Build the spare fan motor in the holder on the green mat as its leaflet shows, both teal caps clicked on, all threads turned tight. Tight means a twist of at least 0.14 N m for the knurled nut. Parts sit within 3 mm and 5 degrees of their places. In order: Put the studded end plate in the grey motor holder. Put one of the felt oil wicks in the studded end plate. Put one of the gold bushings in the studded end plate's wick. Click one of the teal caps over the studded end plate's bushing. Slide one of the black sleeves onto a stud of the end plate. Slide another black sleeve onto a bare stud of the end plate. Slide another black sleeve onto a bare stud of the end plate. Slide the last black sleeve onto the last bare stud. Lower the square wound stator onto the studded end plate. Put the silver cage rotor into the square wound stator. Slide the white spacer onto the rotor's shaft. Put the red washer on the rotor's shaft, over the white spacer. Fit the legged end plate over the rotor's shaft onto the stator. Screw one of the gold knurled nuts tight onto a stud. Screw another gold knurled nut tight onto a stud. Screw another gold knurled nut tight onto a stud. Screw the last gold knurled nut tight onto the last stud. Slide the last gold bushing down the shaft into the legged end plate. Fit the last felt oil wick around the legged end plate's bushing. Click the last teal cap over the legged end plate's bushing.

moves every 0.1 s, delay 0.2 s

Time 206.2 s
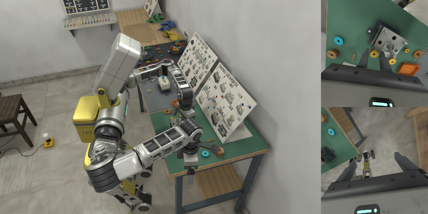C541 R516689377500600500500500400110e454635341 L521729474500600501445499583029e500680542

L500500499500445499500
L500500500500445499500
L500500500500445500500
L501500500500445500500
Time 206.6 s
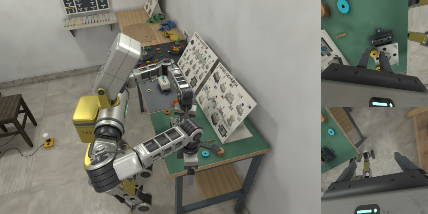C541 R516689377500600500500500400110e454635341 L521729474500600501401500514029e500679542

L500500500500445500500e501497500
L500500500500445499500
L500500500500445499500
L500500500500445500500
